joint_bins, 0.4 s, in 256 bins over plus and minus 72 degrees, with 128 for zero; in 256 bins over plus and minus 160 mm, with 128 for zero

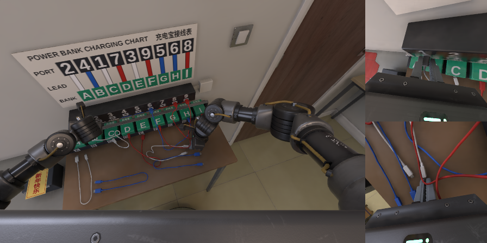R joints 59 13 -95 74 -57 -18 54, 481 -46 16, 0 24 -97, 100 -1 0, 3. L joints 16 46 -38 114 -9 -94 57, 505 429 159, 48 53 -70, 28 -85 -46, 18. Torso joints 937. Base. Head 0 56. Camera 123 1 771, 56 0 -83, 0 -100 0

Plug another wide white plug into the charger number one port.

128 128 128 128 128 128 128 0 128 128 128 128 128 128 128 22 128 128 128 128 128 128
